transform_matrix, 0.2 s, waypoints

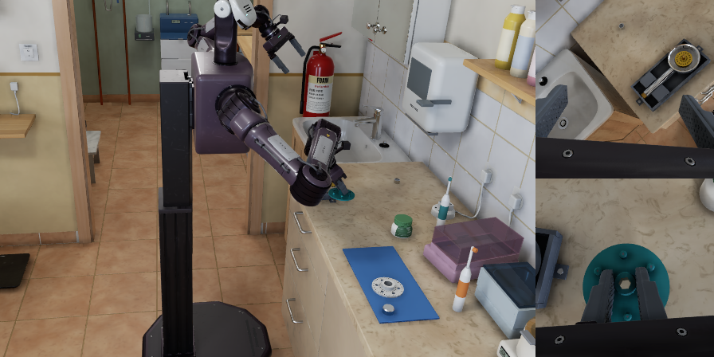R 450 -112 112, 55 14 -82, 24 -97 0, 21. L 338 271 448, 64 -22 -73, -64 -68 -36, 110. Base. Camera -139 -1762 997, 17 88 -45, 98 -17 5
right matrix: 0.798 0.239 0.553 0.450 0.196 -0.971 0.137 -0.112 0.570 -0.002 -0.822 0.112; gripper: 0.021
left matrix: 0.423 -0.637 0.645 0.338 -0.697 -0.683 -0.217 0.271 0.579 -0.357 -0.733 0.448; gripper: 0.110
base: 0.000 0.000 0.000

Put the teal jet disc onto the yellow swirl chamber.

right matrix: 0.776 0.324 0.542 0.452 0.264 -0.946 0.187 -0.056 0.573 -0.002 -0.820 0.112; gripper: 0.000
left matrix: 0.423 -0.637 0.644 0.338 -0.697 -0.683 -0.217 0.271 0.579 -0.357 -0.733 0.448
